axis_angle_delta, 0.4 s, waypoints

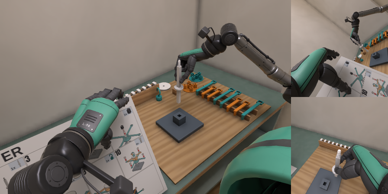R 531 -78 199, -1 50 -87, 100 2 0, 0, tips 15 36 124, 16 57 125, 7 45 63, -10 42 56, -22 41 51. L 405 250 266, 54 -39 -74, -34 70 -62, 96, tips 15 12 123, 21 -106 124, 4 -106 125, -13 -107 122, -28 -104 102. Base. Camera 75 360 565, 70 -43 -57, -57 -82 -9

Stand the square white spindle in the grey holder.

right position: -4.3 3.6 -0.9; rotation: 0.28 0.94 0.21 0.5; gripper: 0.0; thumb: 0.2 1.3 -0.5; index: 0.2 -1.4 -0.5; middle: 0.0 0.0 0.0; ring: 0.0 0.2 -0.1; little: 0.0 0.1 0.0
left position: 0.0 0.0 0.0
base: 0.0 0.0 0.0
